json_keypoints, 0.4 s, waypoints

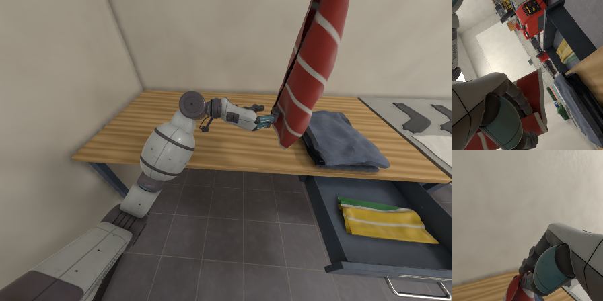R 677 -167 1414, 59 8 -80, 65 -64 42, 0, tips 19 44 154, 31 61 154, 6 64 156. L 725 -93 1045, 67 -74 -9, 74 67 0, 35, tips 21 -30 153, 30 -86 154, 6 -86 154. Base. Head 5 45. Camera 235 7 1328, 70 6 -71, 9 -100 0
{"right": {"points": [606.0, -176.6, 1510.4, 670.7, -161.0, 1410.0, 683.6, -173.8, 1418.4], "thumb": [19.4, 43.6, 154.0], "index": [31.5, 60.9, 154.4], "middle": [5.6, 63.7, 155.7]}, "left": {"points": [644.7, -4.0, 1055.5, 745.1, -74.3, 1044.8, 704.5, -111.0, 1044.6], "thumb": [21.0, -30.5, 153.4], "index": [29.7, -85.7, 154.5], "middle": [5.5, -85.6, 154.3]}, "base": [0.0, 0.0, 0.000], "head": [0.087, 0.785]}

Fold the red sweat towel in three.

{"right": {"points": [605.9, -176.6, 1510.6, 670.6, -161.1, 1410.2, 683.5, -173.9, 1418.6], "thumb": [25.0, 77.6, 140.2], "index": [28.0, 40.8, 145.3], "middle": [6.8, 51.4, 149.2]}, "left": {"points": [650.5, -3.5, 1055.5, 750.9, -73.8, 1044.7, 710.3, -110.5, 1044.5], "thumb": [20.9, -30.5, 153.5], "index": [29.6, -85.3, 154.2], "middle": [5.5, -85.3, 154.8]}}
